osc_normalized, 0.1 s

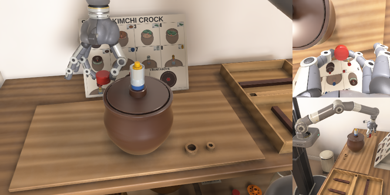R 686 334 1037, -13 6 -99, 34 94 1, 37, tips 0 -31 175, 30 103 172, 0 30 177, -30 103 172. Base. Camera 19 356 1444, 77 -19 -61, -24 -97 0

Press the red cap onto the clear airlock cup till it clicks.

[-0.053, -0.034, 0.119, 0.000, 0.000, 0.000, 0.70, 0.000, 0.000, 0.000, 0.000, -0.007, 0.002, 0.000, 0.000, 0.000, 0.000, -0.007, 0.002, 0.000, 0.000, 0.000]
